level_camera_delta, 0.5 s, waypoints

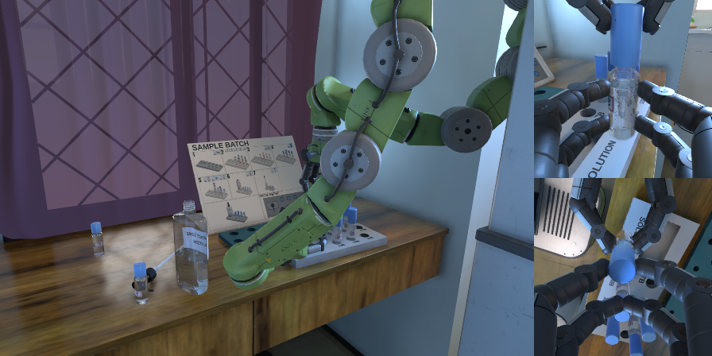R 143 280 878, 0 100 0, -77 0 64, 17, tips 18 -17 146, 18 17 146, -18 6 142, -18 -6 142. L 126 357 859, 65 0 76, 76 0 -65, 20, tips 18 18 146, 18 -18 146, -18 -18 146, -18 18 146. Base. Camera 1206, 0 25 97, 100 -1 0

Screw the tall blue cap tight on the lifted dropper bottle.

R506501481500631500485t500516493i500478490m500490495r500509495 L500500500500500500486t500486495i500522491m500521491r500480492 B500500500
